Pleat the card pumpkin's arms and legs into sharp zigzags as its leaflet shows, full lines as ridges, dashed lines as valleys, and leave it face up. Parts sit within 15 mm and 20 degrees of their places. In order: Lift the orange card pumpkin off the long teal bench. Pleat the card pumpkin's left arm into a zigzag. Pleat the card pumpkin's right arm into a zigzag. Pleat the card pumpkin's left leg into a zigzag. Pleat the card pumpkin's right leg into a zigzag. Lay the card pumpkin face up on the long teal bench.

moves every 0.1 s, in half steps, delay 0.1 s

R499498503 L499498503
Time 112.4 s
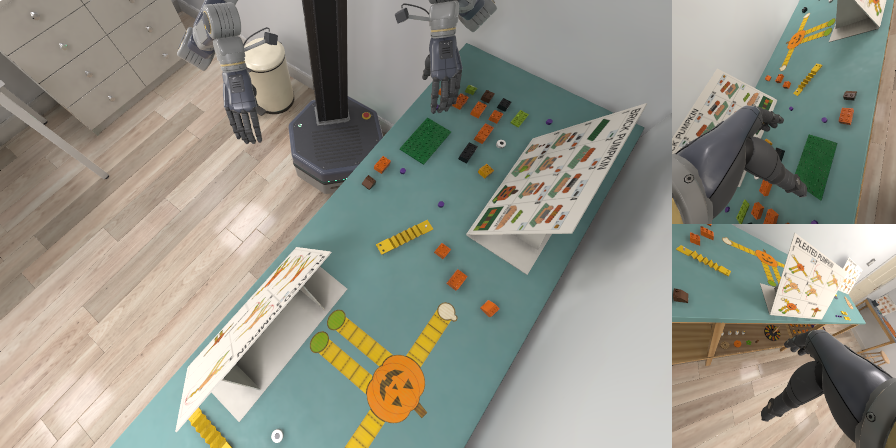C568 R437679399500600500515500401096t515488623i521606624m504606625r487607622l472604602e387677465 L556678419500600500485500599096t515512623i521394624m504394625r487393622l472396602e595672492

Lm500502500
Li498500500m500519499r500511501l500502501
R501500502 L501500502i496500500m500544485r500542494l502524507
Li495500500m501556462r502564467l506554496
Lm502542456r503552448l507562468
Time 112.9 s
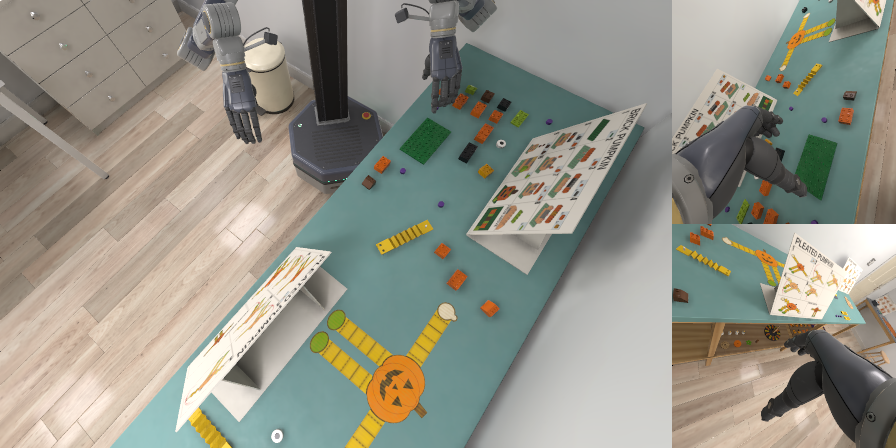C568 R437679399500600500515500401096t515488623i521606624m504606625r487607622l472604602e387677465 L556678419500600500485500599086t515512623i518395624m504426618r487421620l473410608e595672492

Li498500500m502519468r502525453l504539454
hold
Lm501501493l500499483
Lm500500495r500499497
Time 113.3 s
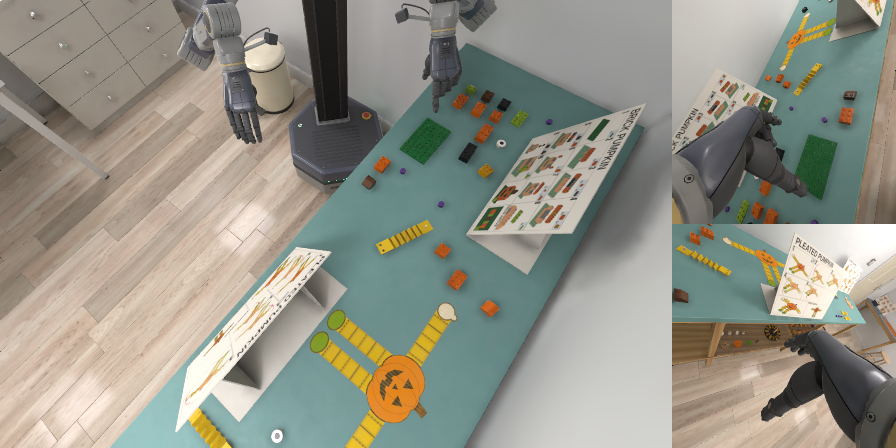C568 R437679399500600500515500401096t515488623i521606624m504606625r487607622l472604602e387677465 L556678419500600500485500599071t515512623i516395624m506456579r490460568l478461564e595672492

Lr500500498
Ri501500500r500489501l500498501 Lr500499499l501500499
Ri502500500m501500500r500458494l502476507 Ll501500499
Rm502500500r502436467l506446496
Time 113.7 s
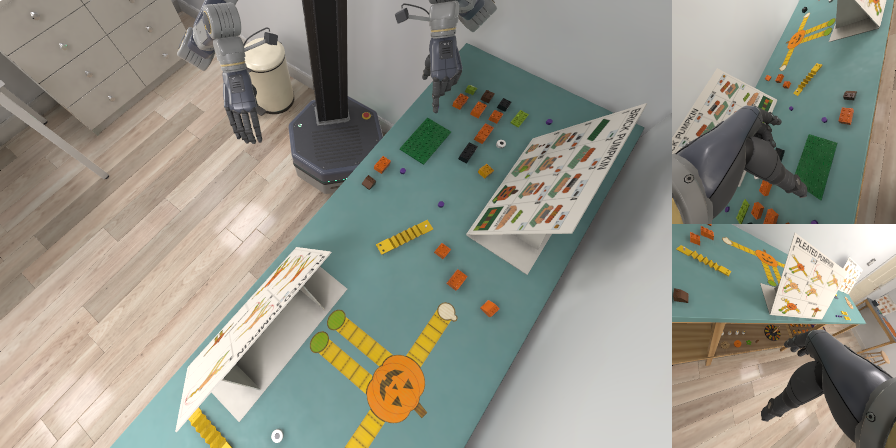C568 R437679399500600500515500401096t515488623i522605624m504606625r487600622l472603603e387677465 L556678419500600500485500599072t515512623i516395624m506456574r490460566l479461560e595672492

Rm502500500r503448447l507438468
Ri501500500r502475456l504461454
Rl502488462
hold
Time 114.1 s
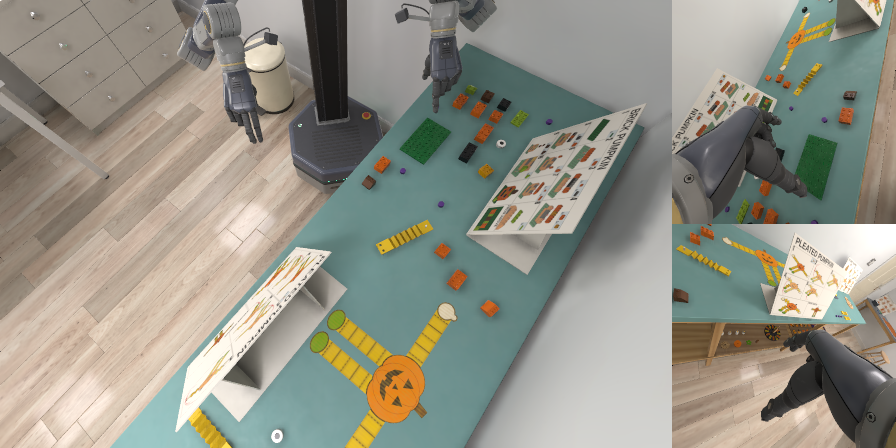C568 R437679399500600500515500401096t515488623i523605624m506606625r490539572l478538570e387677465 L556678419500600500485500599072t515512623i516395624m506456574r490460566l479461560e595672492

Rt500501500i500499500m500499500r500501495l501500494 Lt500499500i500501500
R505486496493496494500t500509501i500488501m500491500 L504504488501508502500t500491501i500509501
R512466488484490487500t500511501i500485501m500488500l500500499 L510514466501522502500t500489501i500511501
R517456484477486481500t500515501i500487500m500488500 L513522453502532504500t500486500i499515497
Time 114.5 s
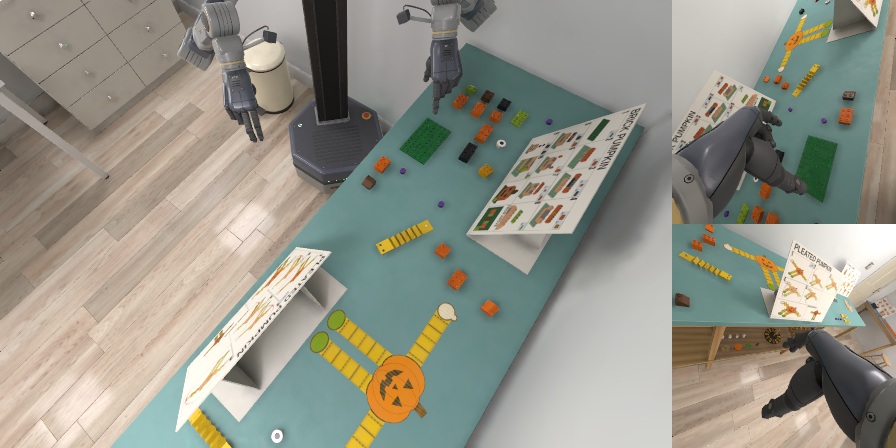C568 R438677398503600497517496401092t515493624i524598625m506601625r490540567l479539560e387677465 L557679416499600501490499599064t515507624i516400625m506456574r490460566l479461560e595672492

R518454482474484480500t500513500i500489500m500488500 L514524451500532506500t500488495i500514490
R518452482474484480500t500513500i500488500m500488500 L515524448500532506500t500487487i501514483
R516452482474486480500t500507500i500494500m500488500 L515524448500534504500t501488488i500507493
R516454482474486480500t500506500i500495500m500495500 L515522448500532504500t500490497i500506499m500500498r500500498l500500499
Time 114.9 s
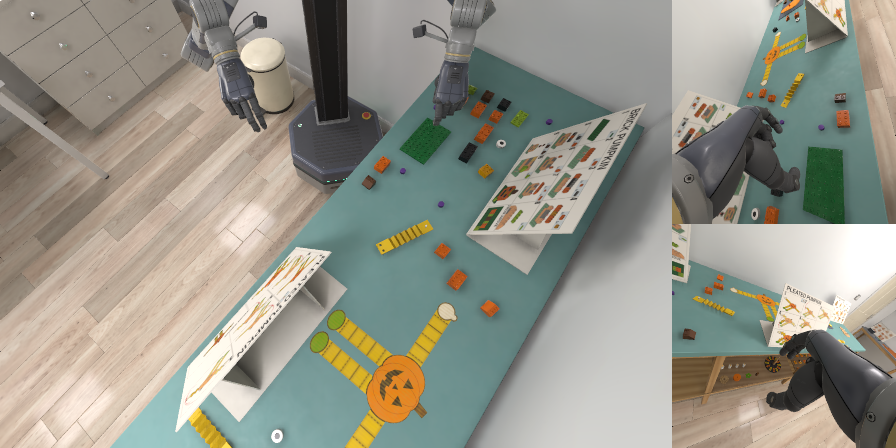C568 R443667393519596480526475407060t515509624i524582625m506586625r490540567l479539560e388680467 L560684405496600503515498599037t515490616i516420612m506456574r490460566l479461560e595672490

R518456482476484480500t500504500i500497500m500495500 L513524449502532504500t500499496i500501497m500501500r501500500l500501500
R518456482476484480500t500504500m500497500e507510506 L514524451502532504500t499497496i500503498m500501500r500500499l500500499e495478467
R518456482476484478500m500498500r500500499 L514522451500532504500t500490493i501509496m500500498r500500498l500500498
R516456480474486478500t501511499i500494500m500494499r500500497l500500498 L514522451500532504500t500500496i500499498m500499500r500500501l501500500
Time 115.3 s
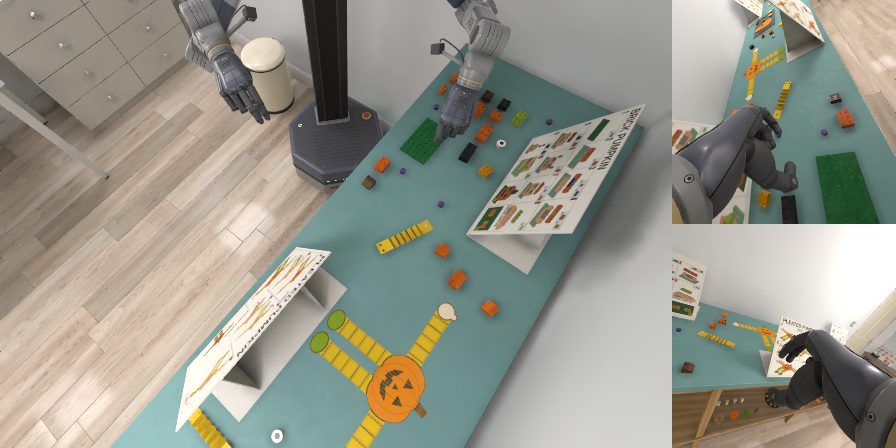C568 R448657388536587466531455416050t515514624i524579625m506580625r490540567l479539560e390682469 L563690393494600506539497592029t515484610i516423610m506457574r490460565l479461559e593669484

R518454480474486480500t500504500i500498500m500497500r500500499l500500499 L513522449500532504500t500499501i500502498m500499500r499500500l501500500
R520456481474484480500t500499500i500501500m501500500l501500500 L514522451500532504500t500506499i499494498m500500502r500500502l500500501
R518456482476484480500m500502500r500500501 L513522453501530502500l500500501
R516456480476486480500m500502500r500500501l500500501 L510516468501522502500i500497499
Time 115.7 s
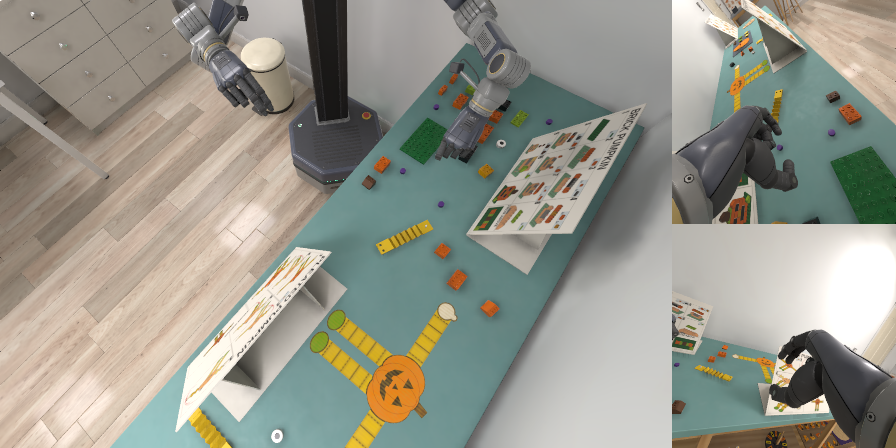C568 R453647383553573456532436431045t515518624i524577625m506577625r490540565l479539559e393685468 L566695382492599509560498580027t515483608i516424608m506456574r490460566l479461559e589663473

R518456480474486480500 L505508485498512501500
R518456480474486478500 L503502497498504501500
R520456481474484478500
R520456481476484480500
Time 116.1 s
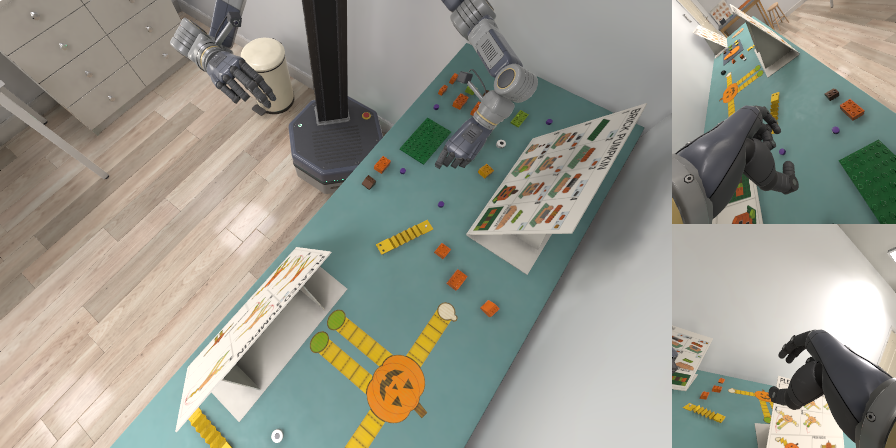C568 R457636377568555451528419448048t515515624i524578625m506578625r490540566l478539560e397686466 L567696378492599509567499575030t516485607i516422607m506457574r490460566l479461560e585659467

R519458479476484480500
R519458477474486480500
R519456477474486480500
R519456479476486480500
